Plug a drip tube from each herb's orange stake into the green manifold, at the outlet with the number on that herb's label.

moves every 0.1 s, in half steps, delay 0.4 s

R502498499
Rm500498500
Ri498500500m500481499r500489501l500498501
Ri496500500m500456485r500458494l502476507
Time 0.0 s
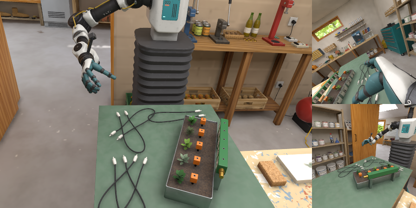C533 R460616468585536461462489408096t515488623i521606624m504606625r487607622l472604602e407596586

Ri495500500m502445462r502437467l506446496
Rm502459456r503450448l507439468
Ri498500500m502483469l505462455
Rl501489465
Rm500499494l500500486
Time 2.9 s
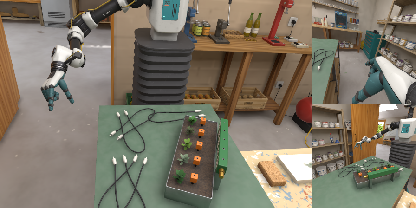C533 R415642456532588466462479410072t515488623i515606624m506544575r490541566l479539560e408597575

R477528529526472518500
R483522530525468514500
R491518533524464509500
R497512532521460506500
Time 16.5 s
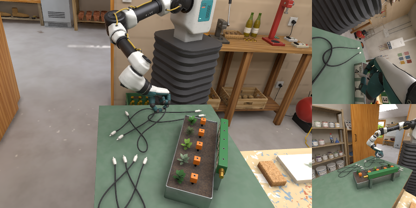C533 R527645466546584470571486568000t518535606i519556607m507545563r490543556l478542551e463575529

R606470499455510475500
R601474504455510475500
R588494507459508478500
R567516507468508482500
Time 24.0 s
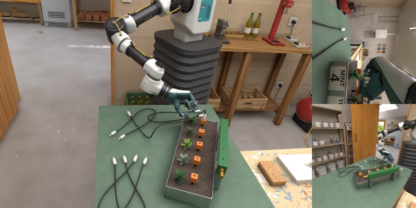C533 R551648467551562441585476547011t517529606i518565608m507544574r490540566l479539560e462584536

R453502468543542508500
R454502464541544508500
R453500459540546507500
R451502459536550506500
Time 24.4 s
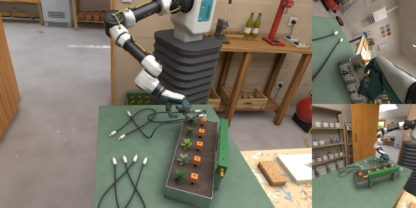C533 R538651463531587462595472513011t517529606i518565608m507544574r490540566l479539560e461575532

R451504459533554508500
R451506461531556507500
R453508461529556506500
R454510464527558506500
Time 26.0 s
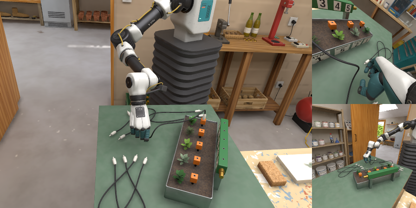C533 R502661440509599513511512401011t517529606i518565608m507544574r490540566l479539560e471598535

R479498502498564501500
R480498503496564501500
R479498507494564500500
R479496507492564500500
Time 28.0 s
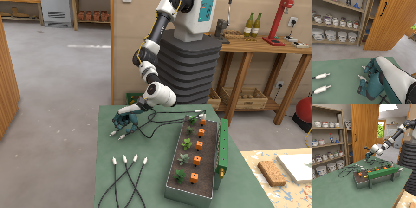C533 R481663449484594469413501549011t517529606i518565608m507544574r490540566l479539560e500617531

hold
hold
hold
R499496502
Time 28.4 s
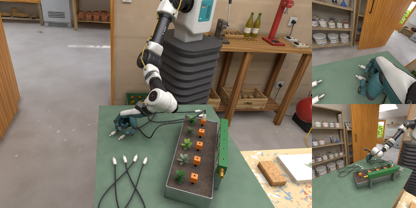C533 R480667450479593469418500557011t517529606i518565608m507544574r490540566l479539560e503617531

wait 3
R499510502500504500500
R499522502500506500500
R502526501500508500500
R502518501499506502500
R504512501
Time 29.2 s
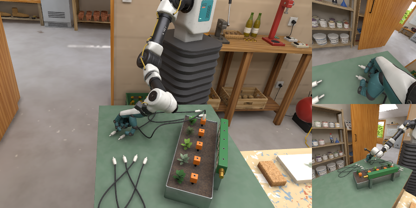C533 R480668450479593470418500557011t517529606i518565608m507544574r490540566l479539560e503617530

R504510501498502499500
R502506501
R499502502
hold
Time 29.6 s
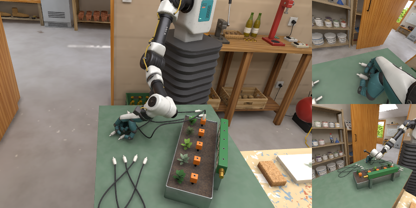C533 R480673450477593471420500560011t517529606i518565608m507544574r490540566l479539560e508617529

hold
Rt500505500i500496500
hold
Ri501495500
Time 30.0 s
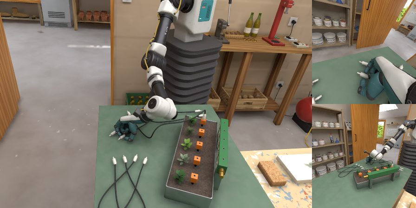C533 R480674450478593470421501561011t518529606i518565607m507544574r490540566l479539560e508617528

R501498502i501495500
hold
Rt499502500i500495500
Rt500501499i500497499m500500499
Rt501510494i502490494m500500497r500500498l500500498
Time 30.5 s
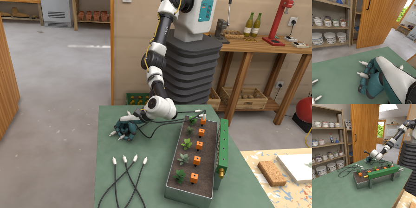C533 R480674450478593470421501561005t518533606i518562607m507544574r490540566l479539560e508617528

Rt502518489i504484488r500500497
Rt502518489i503483488m500500497l501500497
Rt502515492i503486492m500500497r500500497l501501497
Rt501511495i502489495m500500497r500500497
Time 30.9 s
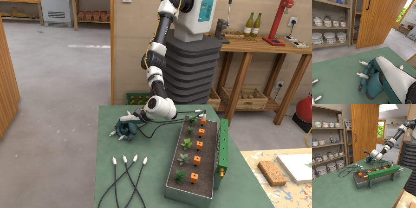C533 R480674450478593470421500561002t518533606i518558608m507544574r490540566l479539560e508617528

Rt501508497i501491497m500500497r500500497l500500498
Ri502491496m500500497r500500497l500500498
Rt501509496m500500497l500500498
Rm500500497r500501497l500501498
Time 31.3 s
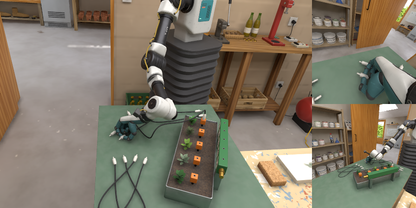C533 R480674450478593470421500561000t518535605i519557606m507544570r490540563l479539556e508617528

Rm500500497l500501498
R501496502
R500484500500498500500m500501498r499501499l500501499
R501468498499496502500
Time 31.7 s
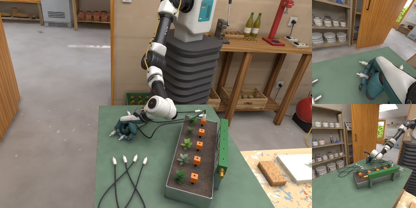C533 R480674450478593470421501561000t518535606i520557608m507544566r491540559l479540553e508617528

R506448493501484504500
R515440490503472505500r500501499
R525440484504460507500
R532446482505450510500
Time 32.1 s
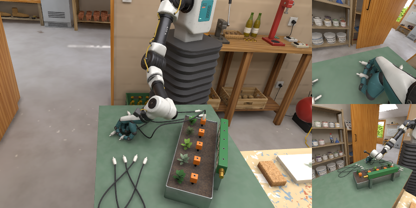C533 R480673450478593470420500560001t518535606i520557608m507545563r490542557l478541552e507617529

R536456483507446512500
R535464485507446512500
R535468485509448513500
R537470486508446515500
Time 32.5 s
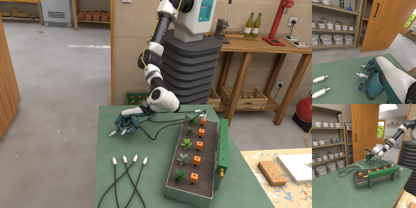C533 R484662447481593467409496542001t518535606i520557608m507545563r490542556l478541551e503618532

R539472486508446517500
R541474487507448519500
R541472487507448519500
R543472487507448519500
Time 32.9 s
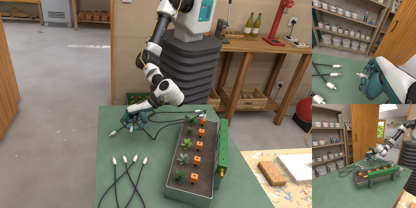C533 R491655443485593467401486506001t518535606i520557608m507545563r490542556l478541551e501620536

R541472487507448519500
R544472486507448521500
R544470484505448520500t502510495i501490494r500501500
R544470484505448520500t502509496i500491495
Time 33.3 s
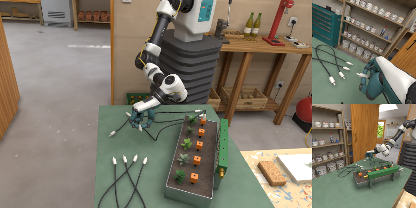C533 R499650440485593466408475469001t518535606i520557608m507545563r490542556l478541551e500622540

R544470484505450518500t503511494i501489493
R547470482505448518500t502511494l500501499
R547472482505448518500t501509495i501491495
R547472480503448518500t501512494i498489493
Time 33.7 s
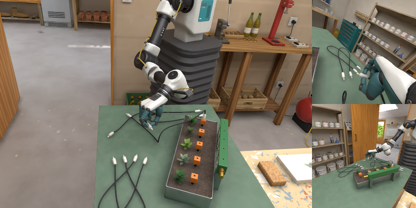C533 R507645437485593465430465438001t518535606i520557607m507545563r490543556l478541551e498623542

R549472481503448518500t502514493i499487492
R551470483501446517500t502516491i501485490
R552472486499446516500t502518490i503484490
R551474488497446516500t502519488i504482488
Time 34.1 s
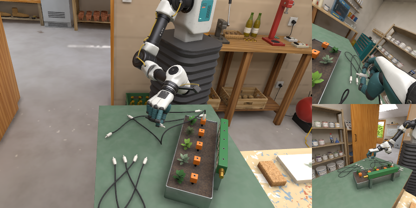C533 R515641433485592464457461419001t519535606i523557607m507545563r490543556l478542551e497622541

R553474488497446516500t503520487i504481486
R555476491496446515500
R556478495494446515500t502520488i504481487
R554480499492446514500
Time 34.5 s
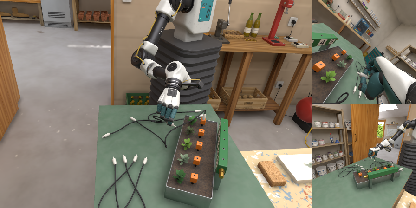C533 R526635429488591460499459409000t519536606i519557607m507545563r490543556l478542550e494620539

R556480502487448515500
R557480504485448515500
R557482506483450514500
R554482507481450515500
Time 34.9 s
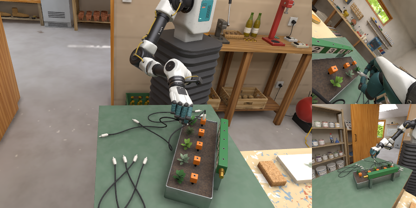C533 R537631427494588453536458417000t520536605i519557607m507545563r490543556l478542550e493618537

R552484507479450517500
R550486506477452516500
R548488506476454518500
R544490505474454518500
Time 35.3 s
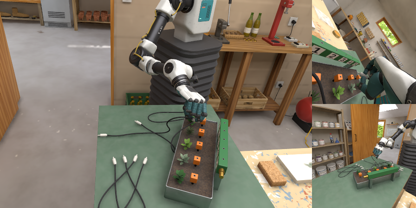C533 R549628427503583444567457440000t520536605i519557607m507545563r490543556l478542550e493617536

R543492504474456519500
R539494503474456519500
R536496504474458519500
R532496503474456519500
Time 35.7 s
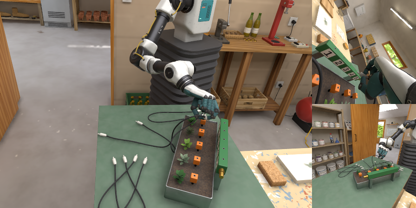C533 R559625427513573433587459472000t520536605i519557607m507545563r490543556l478542550e495615533

R530496504474456519500
R530494504472454519500
R529492508469454514500t501519488i504480486
R526492510470452510500
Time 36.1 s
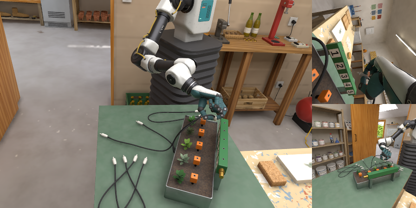C533 R567624427525563426595469506000t520536605i519557607m507545563r490543556l478542550e497613529

R524494511469454506500
R523496513468454503500
R521508514471460500500
R516518515476466497500
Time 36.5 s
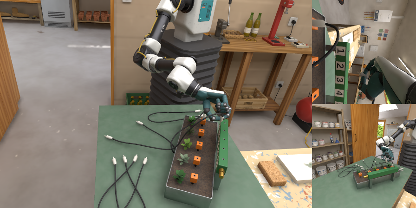C533 R573623428542551425590485540000t520536605i519557607m507545563r490543556l478542550e499610523

R513530512485478496500t500516491i503483488r500500499
R507532510490488497500t500512494i503487491m500501499
R502520507t499507496i501490494
R501506504m500500499
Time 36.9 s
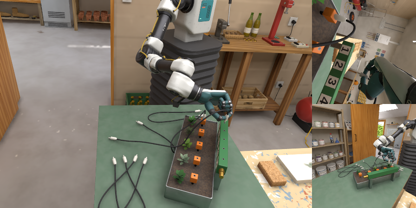C533 R578624430562537431575497566000t520536605i519557607m507545563r490543556l478542550e504608520

Rt500508496m500499500
hold
hold
R501508502505500506500
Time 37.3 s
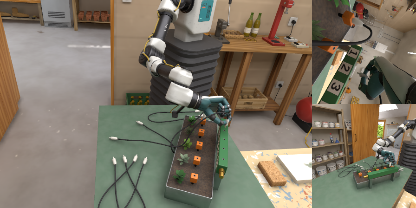C533 R580629431568532434569500572001t518535606i518557607m507546562r490543555l478542550e505609520

R504518501507500510500
R506518502506500508500
R503512503
R501508504502500499500
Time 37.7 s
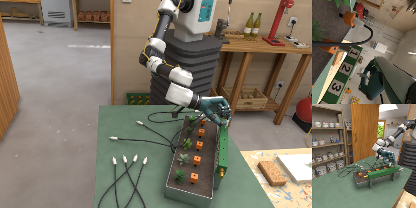C533 R580630431568533434570500572001t518535606i518556607m507545562r490543555l478542550e506609519

R499508504503500497500
R499510502506500495500t501510496i502490494m500500501
R499512502506500495500t502512494i503488492
Rt502514493i503486491
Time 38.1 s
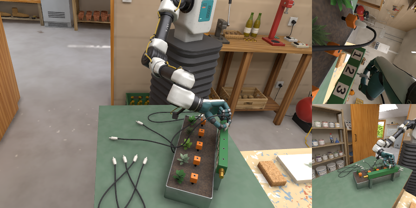C533 R580634431567538436569500572001t518535606i519556607m507545562r490543555l478542550e508609519

Rt503516491i504484489
Rt503518490i504482488
Rt504520488i505481486
hold
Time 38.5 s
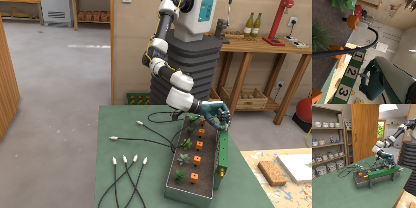C533 R580635431568537437569496572001t517535605i519556607m507545563r490543555l478542550e509609518

R501506502t504521488i505480486
R499510502503500497500
R499514502507500492500
R499518502
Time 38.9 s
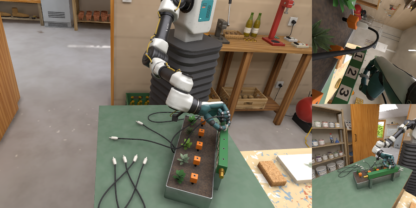C533 R580635431568537437569495572001t517535605i519556607m507545563r490543555l478542550e509609518

R503522503506500502500
R505524506502502501500
R500528508497502495500
R498522506501502490500t505521487
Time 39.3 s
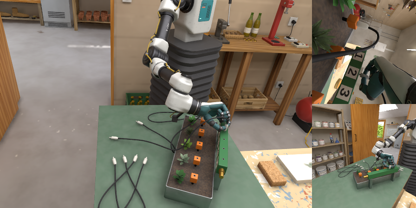C533 R580635431569536438569491572000t516536605i519557607m507545563r490543555l478542550e510608518

R497520503507500490500
R499518502507500496500
R501518502503500503500
R503518503500500506500
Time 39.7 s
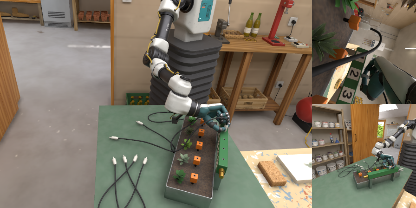C533 R580637431569535437570491571000t515536605i519557607m507545563r490543555l478542550e510609518

hold
hold
R503510503496500507500
R503502503490500512500
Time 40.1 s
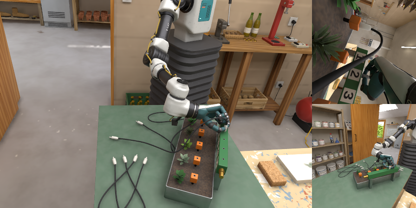C533 R580637431571534438569486571000t514536605i519557607m507545563r490543555l478542550e510608518

R503496503488500513500
R503494503488500511500
R503494503
R501494502
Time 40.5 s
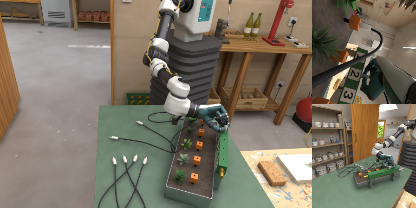C533 R580637431569535437570491571000t514536605i519557607m507545563r490543555l478542550e510609518

Rt503520488i504481487
Rt502516491i503485491m500500499
Rt502511494i502488494m500501498r499501499l500500499
R501496502t501506497i501494497m500500499r500500499
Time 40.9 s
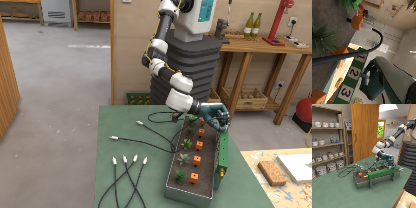C533 R580636431567536435570499572000t516536606i519556607m507545563r490543555l478542550e509610519

R501500502t499500500i498499499m500500501r500499500l500500501
R499504502t499498500i496501499r500500501l500500501
Rt500496501i499503499
Rt501493501i499507499m500499503r500499502l501499502
Rt501493502i499508500m500499506r500499504l500499503
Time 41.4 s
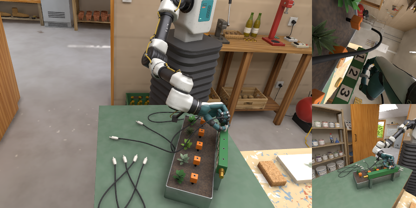C533 R580636431567536435570499572001t517535606i521557608m507545561r490543555l478542550e509610519

Rt501498500i499505501r500496505l501498503
Rm500500506r500498506l501498505
Ri500499500m500500505r500500504l501499503
Rm500499505r500501503
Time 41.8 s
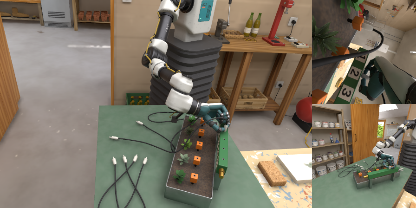C533 R580637431567536435570499572009t517529607i518563607m507545564r490542557l478542552e509610520

Rr500500502l500500502
R498496506r500500502
R495496511r500500502
R487492517l500500501
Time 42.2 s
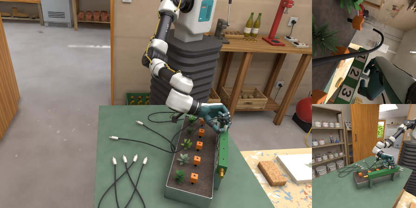C533 R580637431567536435570499572011t517529607i518565608m507544572r490541563l478540556e509610520

R481490524
R472478523501502502500l501500501
R463466519505508506500
R458462515511516512500
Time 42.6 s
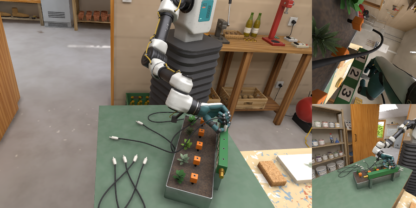C533 R579637432567536435570499572010t517529607i518565608m507543574r490541565l478540558e506610521

R455470512520526518500l500499501
R456478508525534520500
R459482505526540518500
R463484504527542516500
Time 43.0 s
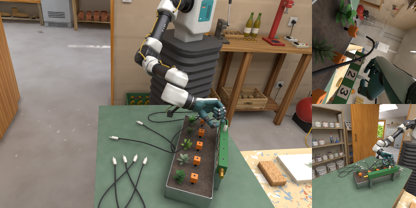C533 R574634435565538434572499570010t517529607i518565608m507543574r490541566l479540559e499609523

R465482506525544514500
R464484508524546511500
R464486510523548509500
R461490512523550509500
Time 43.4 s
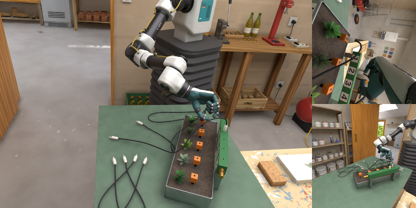C533 R563630436541558429587499550010t517529607i518565608m507543574r490541566l479539560e487606527

R458494515523554509500
R455500518523558507500
R453504520519560506500
R450510523517560505500
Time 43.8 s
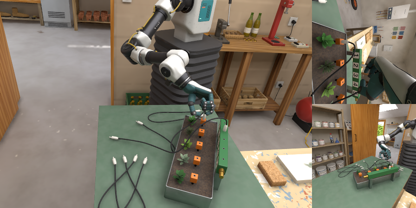C533 R554628438514572432598500520010t517529607i518565608m507543574r490541566l479539560e482605530

R447514524513562504500
R449520527510562503500
R449526531508564500500
R450532537504564499500
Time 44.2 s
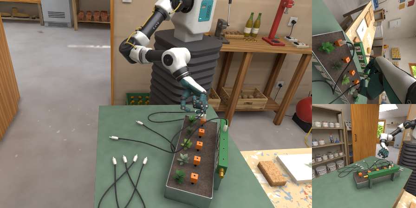C533 R544629441485581443598504481010t517529607i518565608m507543574r490541566l479539560e481606534

R449536539503564497500
R450538542503562497500
R448540543503564497500
R449538541501564496500
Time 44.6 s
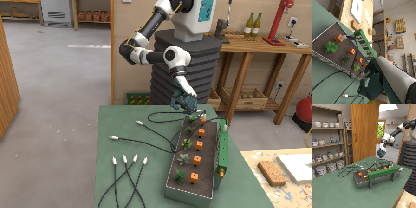C533 R532634448464584460581507442010t517529607i518565608m507543574r490541566l479539560e481611540

R449538541501564496500
R449536539501562498500
R450534537502564499500
R450532536501562498500
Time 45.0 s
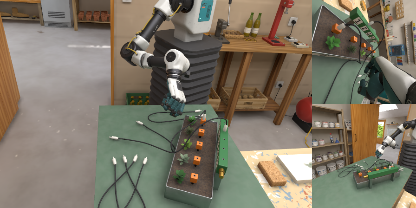C533 R522641455454586477554507416010t517529607i518565608m507543574r490541566l479539560e482615545

R453530534499562498500
R455532535498562501500
R457532533497564503500
R461536533495558503500
